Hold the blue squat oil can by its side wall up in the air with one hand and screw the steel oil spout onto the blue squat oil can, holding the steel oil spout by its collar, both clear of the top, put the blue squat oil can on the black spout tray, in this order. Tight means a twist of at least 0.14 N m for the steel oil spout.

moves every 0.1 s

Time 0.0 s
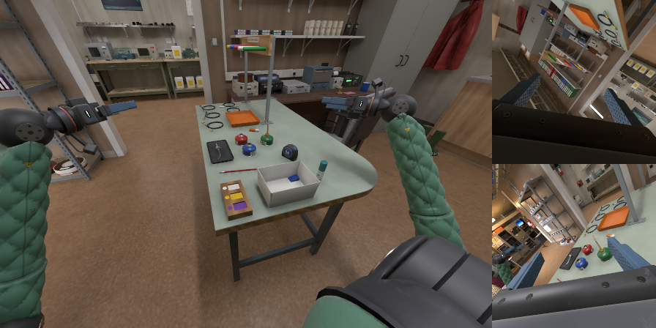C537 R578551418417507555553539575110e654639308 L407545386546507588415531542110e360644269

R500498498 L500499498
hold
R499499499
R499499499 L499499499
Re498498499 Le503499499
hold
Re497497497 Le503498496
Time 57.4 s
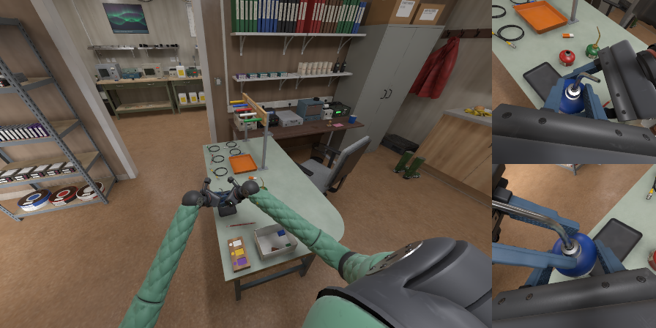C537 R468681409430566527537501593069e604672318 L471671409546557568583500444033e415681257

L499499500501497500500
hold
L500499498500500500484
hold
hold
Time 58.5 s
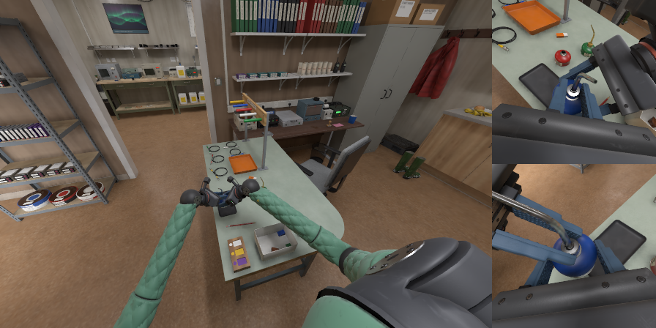C537 R468681408428566519525500597069e605669322 L471671409554557562575500434023e411679259

R500497497500480500500 L500498497500520501500
R500497496500480500500 L500497497500520501500
R501497496500480500500 L500497497500520500500
R501497496500479500500 L500497497500520501500
R501497497500479500500 L499498497500520501500
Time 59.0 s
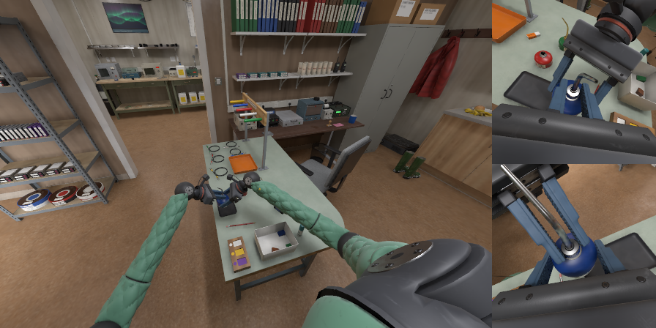C537 R468681407426566491489500599069e606662333 L472671408573557539547500412023e401671268

R501497497500479500500 L499498497500520501500
R501498497500480499500e482493521 L499498497500520500500
R501497497500480499500 L499497497501521500500
R501497497500479500500 L499497497501521501500
R501497497500479500500 L499498497500521501500
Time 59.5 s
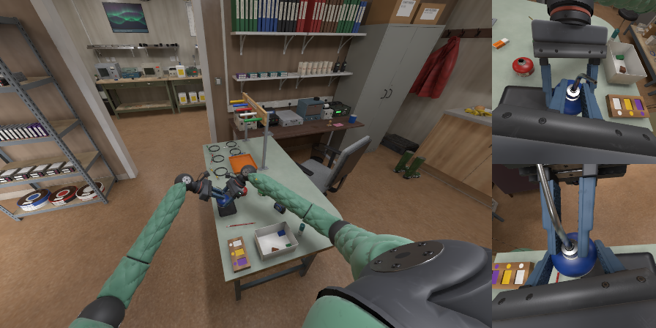C537 R469681406434567465453500589069e600657342 L473671407582557510512500401023e398662280

R502498497500479500500 L499498497500521501500
R501498497500480500500 L498498497501520500500
R501497498500480500500 L498498497501520500500
R501497498500480500500 L498498497500520500500
R501497498500483500500 L499498497500517501500
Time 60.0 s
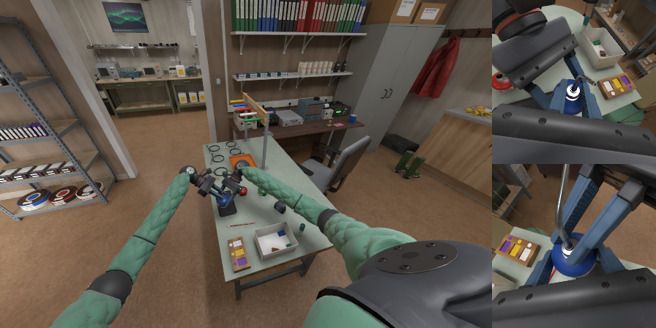C537 R469681405451566444424500566069e591652352 L473671406580557480475501403023e401652293

R501498498501487500500 L499498497500513501500
R501498498501492500500 L499498497500508500500
hold
hold
hold
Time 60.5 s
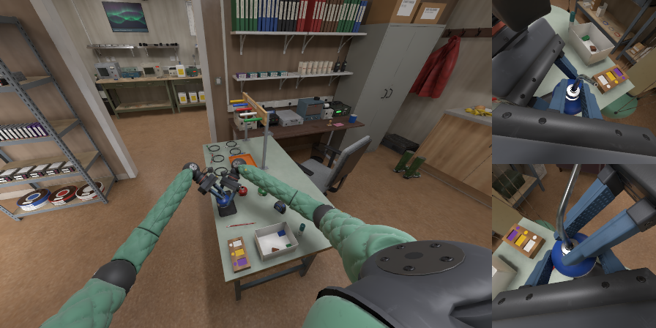C537 R470681404459567438417500555069e588650355 L473671406577557470463501407023e402648298

R500498499 L499498499500500500510
hold
hold
hold
R499498498500501500500 L500498498500499501500
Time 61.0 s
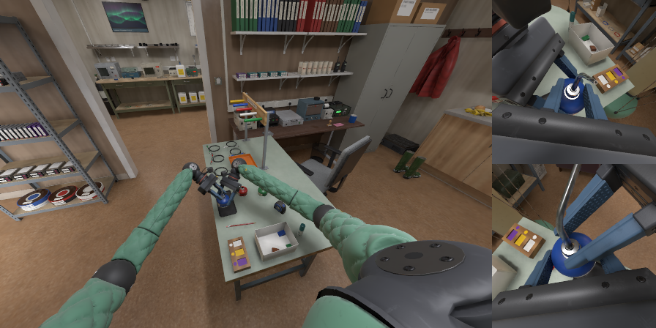C537 R470681405459567438417500555069e588650355 L472671406577557470463501407033e402648298

R499498498500505500500 L500498498500495500500
R499498499500510500500e500507493 L500497499500490500500
R499498499500515500500 L500498499500485500500
R498498499500519500500 L500497500500482500500
R499498500500520500500 L500498499500480500500
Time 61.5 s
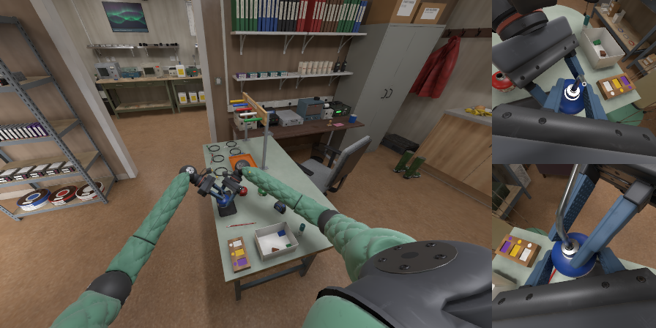C537 R469681405447567448430500571069e593653350 L473671406581557486483500402033e400654290

R499499500500520500500 L499498500500480500500
R499499500500520500500 L500499500500480499500
R499498500500520500500 L500498501501480499500
R499498501500521501500e509511482 L499499500500480500500
R499498500500520501500 L500499500500480500500
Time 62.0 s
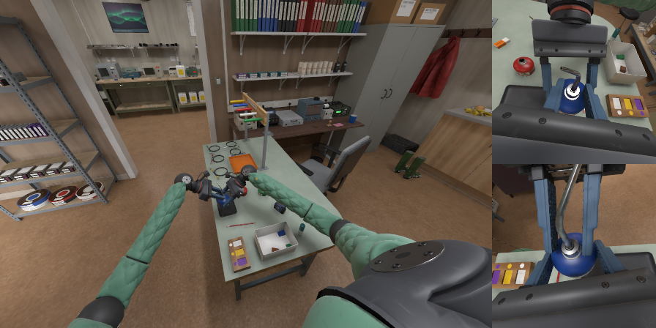C537 R469681406432567471461500592069e602657341 L472671407580557516520500402033e398664277

R499499500500520500500 L499499500500480499500
R499499500501520500500 L499498500501480499500
R499499500501521500500 L499498500500479500500
R499498500500520500500e501512482 L499498500500479500500
R500498500500520500500 L499498500500480500500
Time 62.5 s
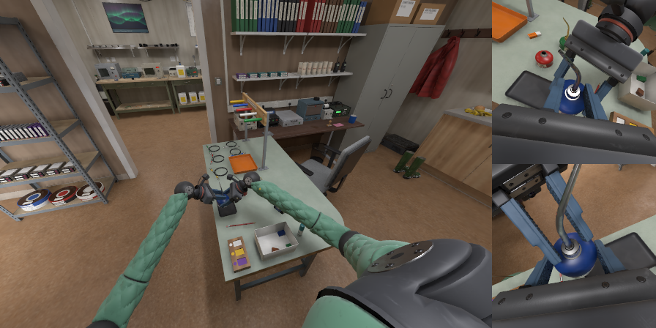C537 R468681407425567497496500600069e608662331 L472670408569557544554500416033e400671266

R500498500500520500500 L499500500501480500500e520515485
R500498500500521500500 L499500500501480500500
R499499500500520500500 L499500499500480500500
R499498500501517500500 L499499499500483500500
R499499500501513500500 L499499499500487500500
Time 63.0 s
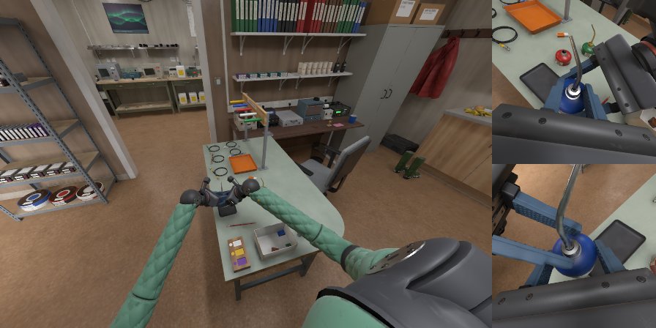C537 R468681408429566523531500595069e606669321 L471671409550557565579500439033e410679258

R499499499500508500500 L499498500500492500500
hold
L500499499
L500499498500500500479
hold
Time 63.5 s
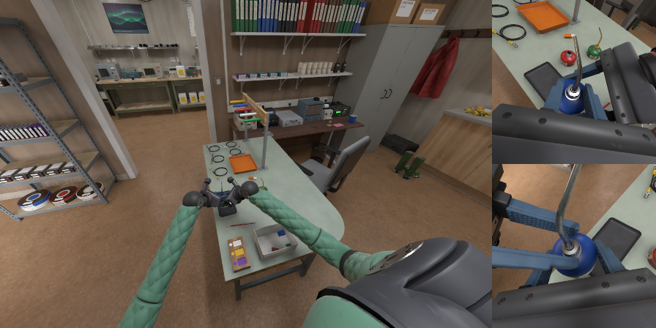C537 R468681408431567528538501593069e605671319 L471671409545557568584500445032e414681256

hold
hold
R500498498501499500500 L500498499501501500500
R500498498501495500500 L500499499501504500500
R500498498500491500500 L500499499500509500500
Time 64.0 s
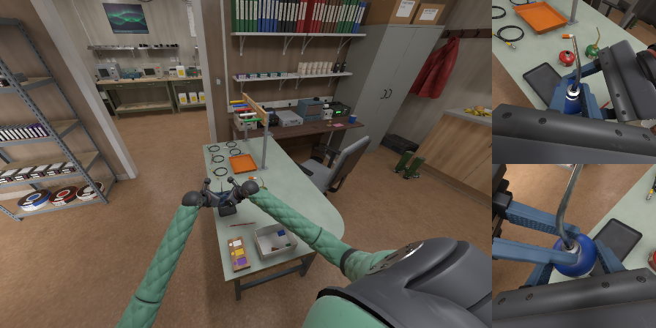C537 R468681408430566525534500594069e605670320 L471671409548557567581500442023e413680257

R499498498500486500500e504487519 L500499499500514500500
R499498497500482500500 L500499498500518501500
R499497496500479500500 L500498497500520501500e478483522
R501497496501479500500 L500498497500520501500
R501497496501480500500 L500498497500520501500
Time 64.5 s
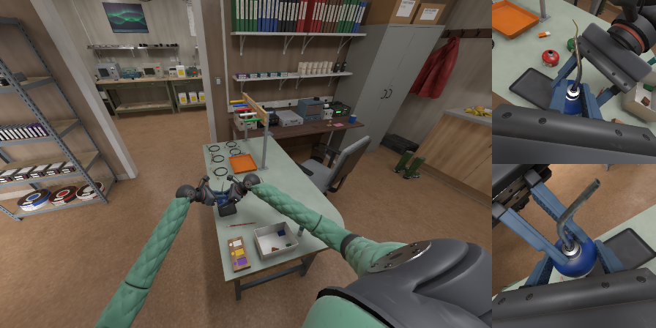C537 R468681407425566500501500600069e609663330 L472671408567557547557500418023e402673264

R501497496500480500500 L500497497500521501500
R501497496500479500500e487491521 L500498497500521501500
R501497497500479500500e483492521 L499498497500521501500
R501497497500479500500 L499498497500520501500
R501497497500480499500 L499498497500520500500
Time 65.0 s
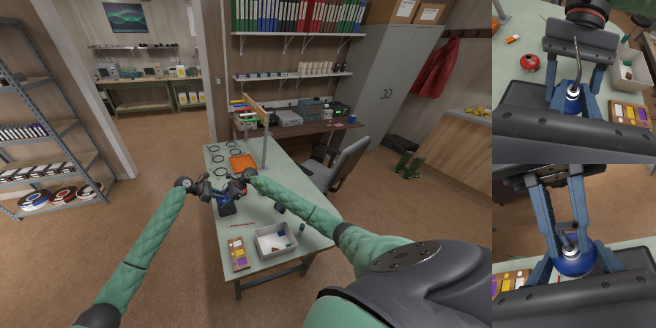C537 R468681406430566474464500593069e605658339 L473671408580557520524500403023e397665275

R501497497500479499500 L499498497501521500500
R501497497500479500500 L499498497501520501500
R501498497500480500500 L499499497500520501500
R502498497500480500500 L499499497500520500500
R502497498500483500500 L499498497500517500500
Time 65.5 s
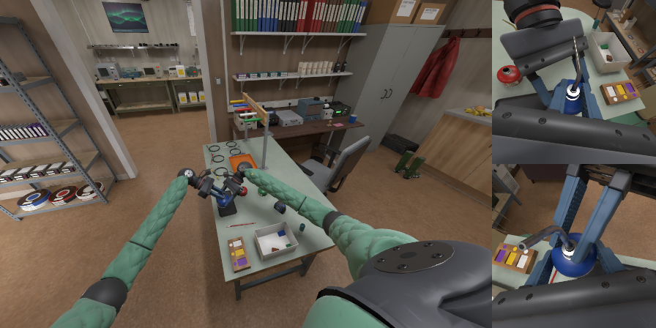C537 R469681405444567451434499575069e597653349 L473671407582557490488500401023e398655288

R501497498500488500500 L499498497501512500500
R500497498500493500500 L499498497501507501500
hold
R500498498
hold
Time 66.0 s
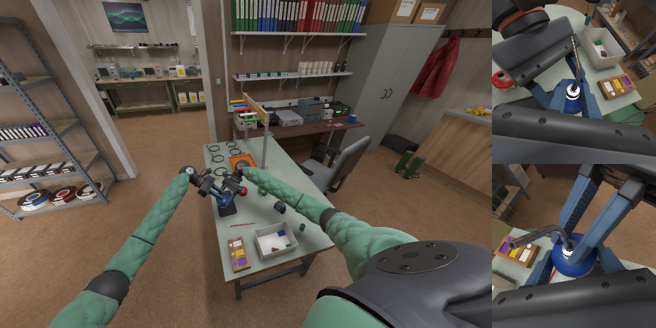C537 R469681405448567447428499569069e594651352 L472671406580557484480501402023e399653292

L500499498500501500500
R500498499500497499500 L499499499500503500500
R500498499500495499500 L499499498500505500500
R500498499500496500500 L499498498500504500500
hold
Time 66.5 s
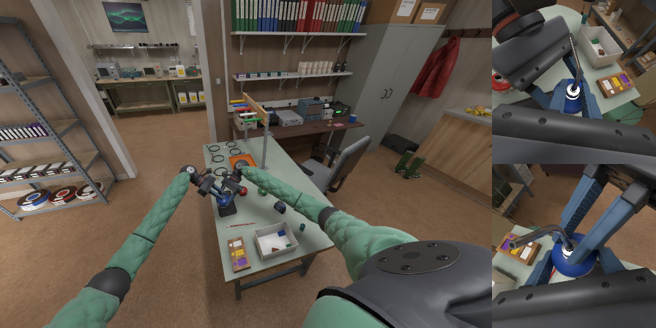C537 R469681405451567444425500566069e593651353 L472671406580557481476501403023e399651293

L500498498500501500500
hold
R500498499500498500500e488502503 L500498498500502500500
R500498499500491500500 L499498498500509500500
R501498499500485500500 L499499497500515500500
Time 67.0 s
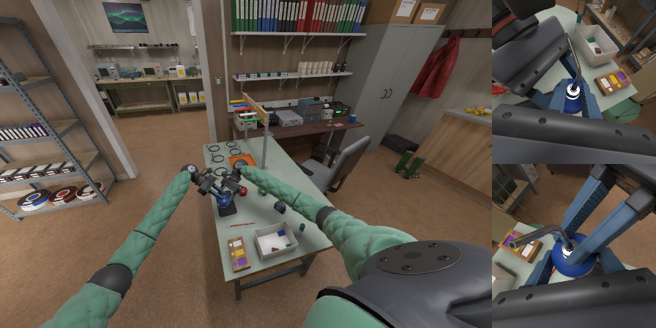C537 R469681405455567441420500560069e591651354 L472671406578557474468501405024e400650296

R500498500500488500500 L499498498500512500500
R500498499
hold
hold
L500498497500501500511
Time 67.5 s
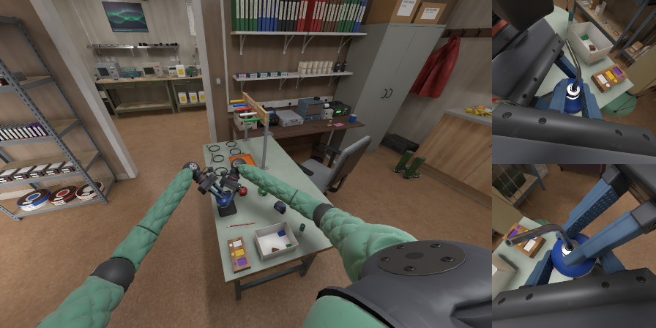C537 R470681404459567438416499554069e588649356 L472671406576557469462501408023e401647299

hold
hold
L500499498
L498497499
L494494501
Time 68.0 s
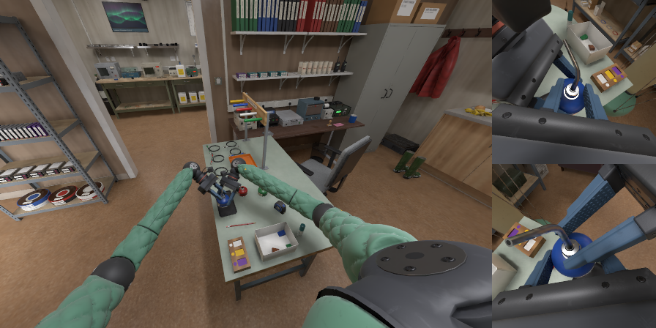C537 R470681405460567437416500554069e588649356 L472671406576557468461500408034e401647299

L487489503
L480484506
R500501501500502500500 L473482504500498500500
R499505506500505500500 L469484499500496500500
R499511513500509500500 L466489493500494500540
